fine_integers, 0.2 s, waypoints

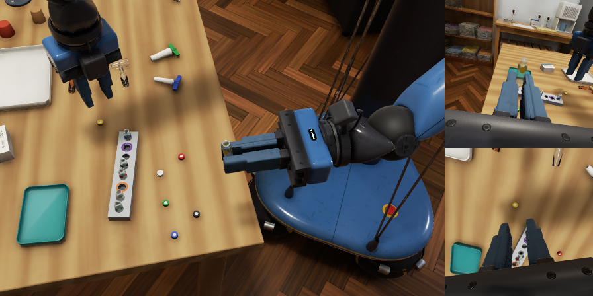R 448 -525 97, -2 -2 -100, -83 55 1, 24. L 520 -263 159, 50 -86 -9, -87 -50 0, 11. Camera 817 -186 622, -54 -17 -82, -36 93 5
44823,-52537,9651,14726,-27453,64,2390,52008,-26275,15893,16672,-9648,15223,1086

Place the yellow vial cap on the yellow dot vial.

44481,-53850,5612,15654,-27160,91,2390,52022,-26245,15901,16666,-9642,15227,49
